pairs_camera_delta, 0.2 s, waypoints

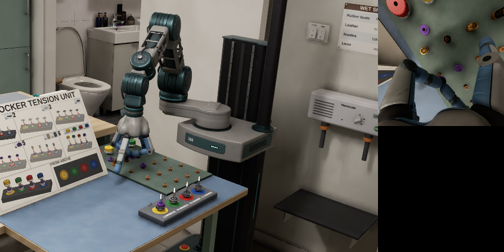R -193 113 1786, -8 94 32, 94 17 -28, 2, tips 0 -10 128, 111 0 148, 0 11 128, -113 0 148. Base. Camera 722, 9 -95 -31

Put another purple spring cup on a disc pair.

position x=+18 y=-25 z=-34 rotation rx=-0.4 ry=+4.6 rz=+1.5 grip=-2 thumb thumb_x=+0 thumb_y=+2 thumb_z=-2 index index_x=-3 index_y=+0 index_z=+2 middle middle_x=+0 middle_y=-3 middle_z=-3 ring ring_x=-1 ring_y=+0 ring_z=-2 | base forward=+0 left=+0 turn_left=+0.0
